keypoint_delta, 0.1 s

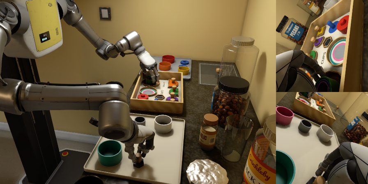R -7 529 542, 0 100 0, 63 0 78, 20, tips 16 32 134, 25 69 136, 7 68 136, -11 44 72. L 63 529 1131, 23 96 18, -60 -1 80, 53, tips 13 -15 134, 26 -84 136, 7 -86 135, -11 -45 62. Base. Camera 573, -1 48 88, 100 1 0

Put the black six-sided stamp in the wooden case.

R500501500503500503497500496t500502499i500498500m500498500r500500499 L500502500497500503503500496t500500500i500499500m500499500r500501501 B500500500
